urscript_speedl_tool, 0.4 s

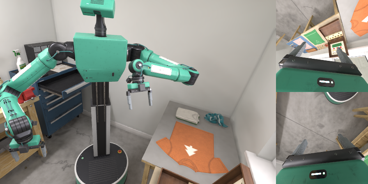R -480 698 507, 0 100 0, 96 0 29, 110. L 59 428 658, 21 88 -43, 90 0 43, 110. Base. Camera 1740, 5 47 88, 99 -10 0

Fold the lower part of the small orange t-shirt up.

speedl(in_tool([0.000, 0.000, 0.000, 0.00, 0.00, 0.00]), a=5) # right
rq_move(0) # right
speedl(in_tool([0.000, 0.001, 0.000, 0.00, 0.00, 0.00]), a=5) # left
rq_move(0) # left
set_base([0.000, 0.000, 0.609])
